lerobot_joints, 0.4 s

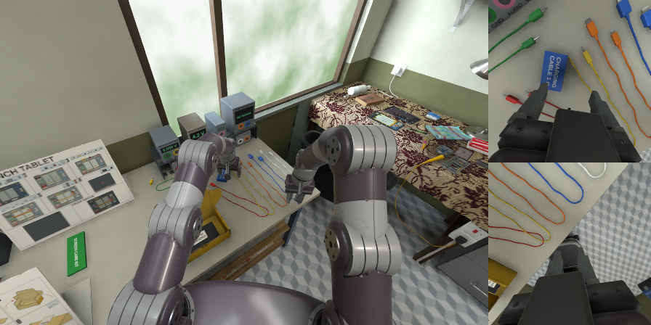R joints -5 47 -11 110 3 34 4, 476 -144 126, 0 2 -100, -1 -100 -2, 30. L joints -6 71 -11 71 -4 36 5, 642 138 64, 22 1 -97, -5 -100 -3, 82. Torso joints 673. Base. Camera 24 8 790, 69 7 -72, 10 -100 0
{"right_j1.pos": -5.4, "right_j2.pos": 46.6, "right_j3.pos": -11.2, "right_j4.pos": 110.4, "right_j5.pos": 2.5, "right_j6.pos": 34.3, "right_j7.pos": 3.7, "right_grip.pos": 32, "left_j1.pos": -5.8, "left_j2.pos": 71.1, "left_j3.pos": -10.5, "left_j4.pos": 70.8, "left_j5.pos": -3.6, "left_j6.pos": 35.8, "left_j7.pos": 5.4, "left_grip.pos": 87, "t1.pos": 673.1, "forward.pos": 0.0, "left.pos": 0.0, "turn_left.pos": 0.0}

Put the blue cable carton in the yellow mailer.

{"right_j1.pos": -5.4, "right_j2.pos": 46.5, "right_j3.pos": -11.2, "right_j4.pos": 110.5, "right_j5.pos": 2.5, "right_j6.pos": 34.3, "right_j7.pos": 3.7, "right_grip.pos": 32, "left_j1.pos": -0.8, "left_j2.pos": 78.0, "left_j3.pos": -11.2, "left_j4.pos": 61.5, "left_j5.pos": 1.1, "left_j6.pos": 35.9, "left_j7.pos": -4.7, "left_grip.pos": 87, "t1.pos": 673.1, "forward.pos": 0.0, "left.pos": 0.0, "turn_left.pos": 0.0}
